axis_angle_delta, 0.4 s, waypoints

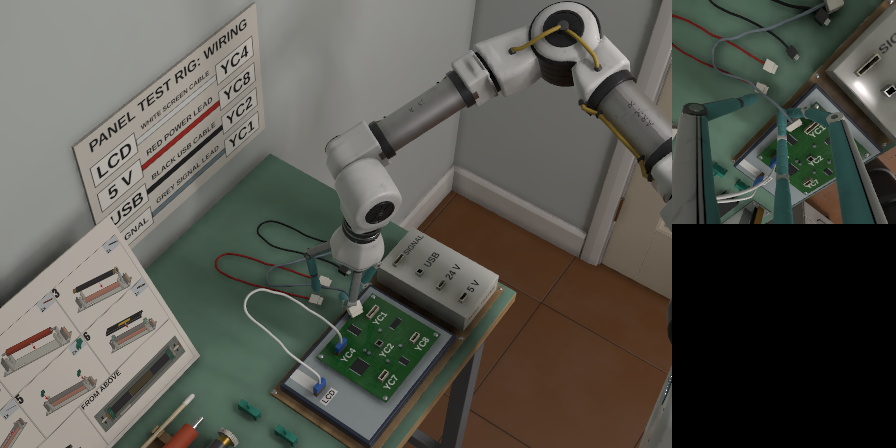R 569 -132 51, 12 0 -99, -99 -5 -12, 30, tips 0 -51 199, 4 4 198, 4 -6 194. Base. Camera 142 731 1437, 29 -56 -78, -89 -46 0

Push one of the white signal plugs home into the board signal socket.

position: -0.5 -0.2 -0.6; gripper: 1.5; thumb: 0.0 0.0 0.0; index: -0.4 -0.5 -0.2; middle: 0.2 0.3 0.0
